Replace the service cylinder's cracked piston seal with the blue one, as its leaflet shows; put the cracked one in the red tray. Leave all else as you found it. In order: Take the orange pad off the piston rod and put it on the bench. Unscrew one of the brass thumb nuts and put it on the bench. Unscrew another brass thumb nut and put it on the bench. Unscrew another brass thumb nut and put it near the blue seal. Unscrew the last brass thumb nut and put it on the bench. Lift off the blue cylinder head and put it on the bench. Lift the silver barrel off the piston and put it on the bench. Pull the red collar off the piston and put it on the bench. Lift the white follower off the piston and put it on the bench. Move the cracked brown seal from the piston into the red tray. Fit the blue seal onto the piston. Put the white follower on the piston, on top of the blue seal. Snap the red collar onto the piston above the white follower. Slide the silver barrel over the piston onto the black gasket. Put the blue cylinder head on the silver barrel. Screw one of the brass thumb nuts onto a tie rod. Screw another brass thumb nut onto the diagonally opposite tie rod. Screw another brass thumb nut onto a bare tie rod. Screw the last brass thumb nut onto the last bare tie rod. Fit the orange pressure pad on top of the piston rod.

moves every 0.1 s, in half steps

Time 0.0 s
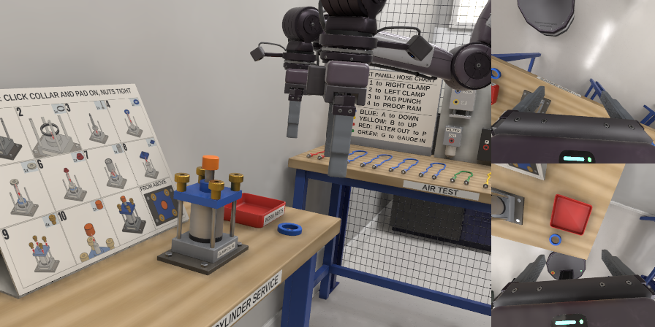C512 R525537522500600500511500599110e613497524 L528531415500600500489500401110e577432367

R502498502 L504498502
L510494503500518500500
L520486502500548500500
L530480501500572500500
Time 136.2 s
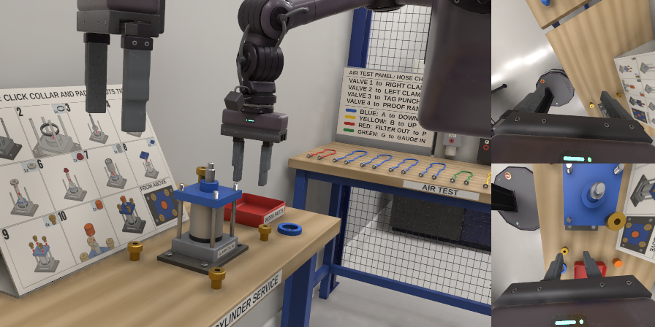C512 R504556485500600500407500537038e564460518 L464516381500600500449500586110e486438311

R459466482498588500500e462472477
R457468482500586500500e458476472
R457472482500586500500e457474468
R458472480500588500500e457478466
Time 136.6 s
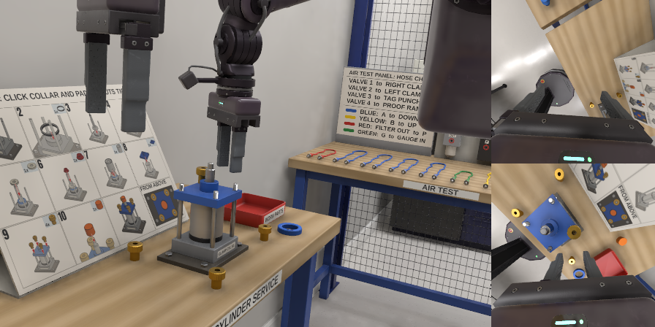C512 R492549480500600500458500591038e555454513 L464516381500600500449500586110e486438310

R456474480500588500500e462488471
R459482482500582500500e463492469
R465494485500572500500e466500473
R475508490500552502500e474514482
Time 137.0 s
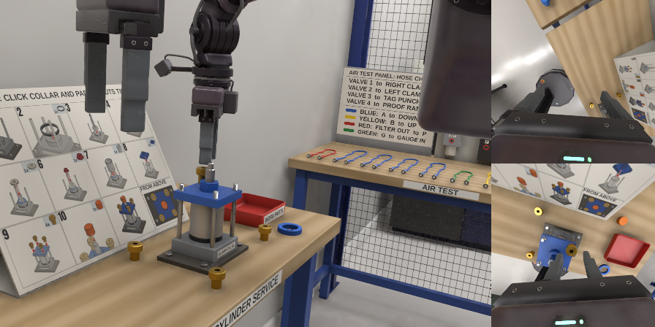C512 R483546477500600500515500599038e548452506 L464516381500600500449500586110e486438310

R490524495500524502500e487516493
R502528500
R504520502
R504512500
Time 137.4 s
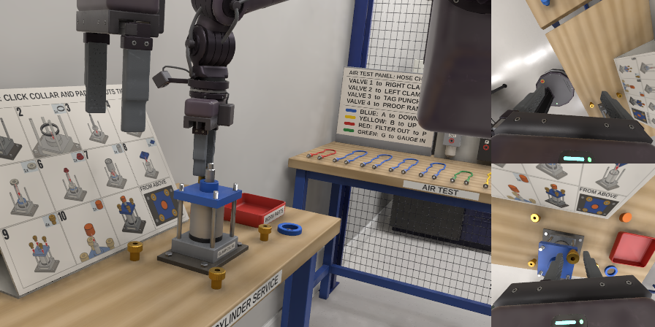C512 R482551476500600500521500598038e546455505 L464516381500600500449500586110e486438310

hold
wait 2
R502498500500500500462
hold
hold
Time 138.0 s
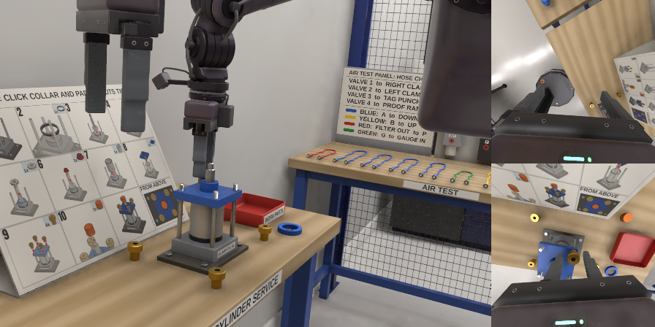C512 R482552476500600500521500598038e545455505 L464516381500600500449500586110e486438310

hold
hold
hold
R504498500500474500500
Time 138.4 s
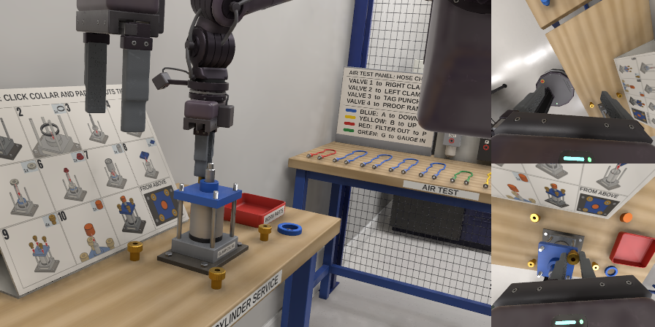C512 R482552476500600500521500598023e545455505 L464516381500600500449500586110e486438310

R504498500500430500500
R504498500500402500500
R504498500500394500500e493474485
R504498500500394500500
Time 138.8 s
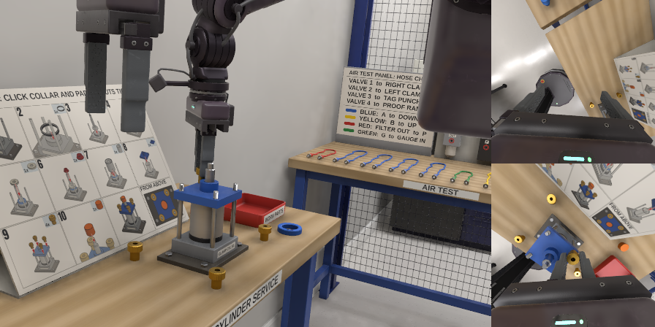C512 R482552476500600500456500590023e545451504 L464516381500600500449500586110e486439310

R504498500500394500500
R504498500500392500500e492472481
R504498502500392500500e493480485
R504498502500394500500e497494494
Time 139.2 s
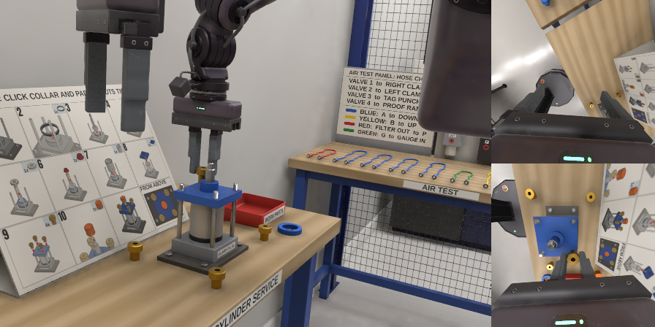C512 R482552476500600500404500529023e544445501 L464516381500600500449500586110e486438310

R504498502500394500500e496504498
R502498502500392500500e496504498
R502498502500392500500e495498493
R502498502500392500500e496502498
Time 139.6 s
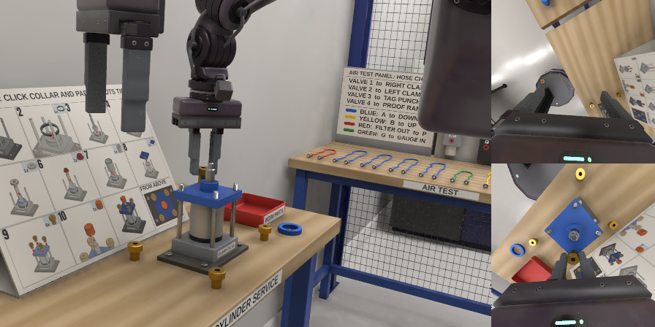C512 R483552476500600500414500450023e544445501 L464516381500600500449500586110e486438310

R502498502500392500500
R502498502500394500500e496504498
R502498502500394500500e498510502
R502498500500392500500e496504498
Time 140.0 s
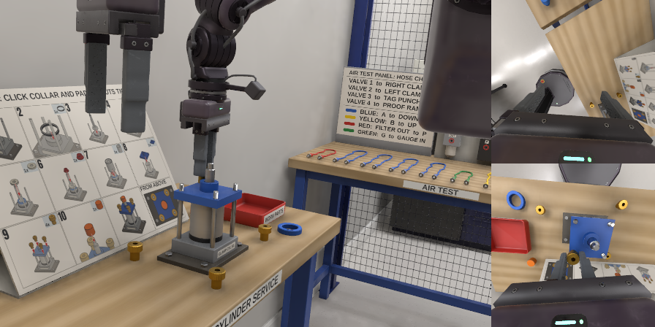C512 R483552476500600500468500405023e544446501 L464516380500600500449500586110e486438311

R502498500500392502500e496502498
R502498500500392502500e496502498
R502498500500392502500e496500496
R502498500500392502500e498506500
